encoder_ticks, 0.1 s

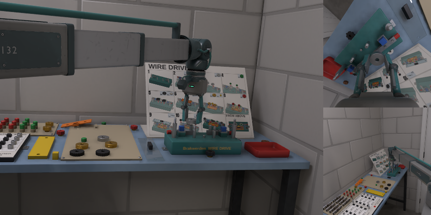R joints 47 91 195 198 0 -91 -7, 627 -629 96, 0 0 -100, 64 77 0, 38. Torso joints 679. Base. Camera -416 -306 331, 96 -20 -19, -19 -98 6
2588,3088,195,198,2049,1009,1963,38,679,0,0,2048

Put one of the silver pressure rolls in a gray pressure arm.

2588,3086,195,197,2049,1010,1963,32,679,0,0,2048
